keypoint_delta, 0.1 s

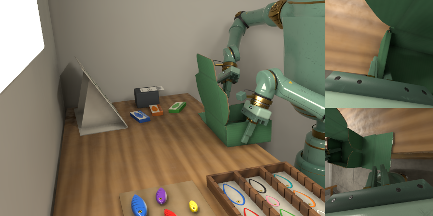R 251 396 1469, -24 77 -59, -43 46 78, 10. L 242 443 1077, -43 90 -7, -17 0 99, 9. Base. Camera 466, -2 28 96, 100 7 0

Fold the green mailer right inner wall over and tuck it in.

R505519522486490495496490488 L500506499500499495498499504 B500500500
